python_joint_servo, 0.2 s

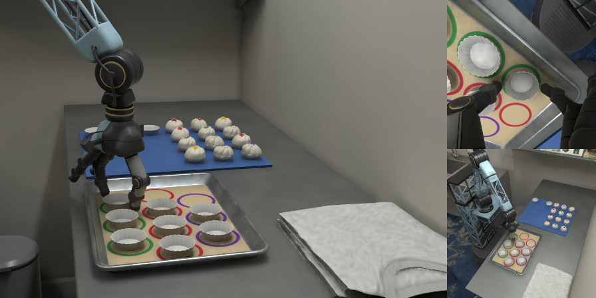R joints 26 13 2 130 2 40 -151, 480 -181 34, -2 5 -100, -57 82 5, 75, tips 0 -51 176, 30 122 159, 0 48 178, -30 123 159. Torso joints 383. Base. Camera 367 -1397 523, 26 92 -30, 96 -27 3
arm.servo_j([0.462, 0.226, 0.039, 2.261, 0.037, 0.696, -2.631])
arm.gripper.move(0.075)
arm.move_thumb(0.000, -0.051, 0.176)
arm.move_index(0.030, 0.122, 0.159)
arm.move_middle(0.000, 0.048, 0.178)
arm.move_ring(-0.030, 0.123, 0.159)
torso.move(0.383)
base.move(0.000, 0.000, 0.000)

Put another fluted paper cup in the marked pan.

arm.gripper.move(0.076)
arm.move_index(0.030, 0.124, 0.157)
arm.move_ring(-0.030, 0.124, 0.157)
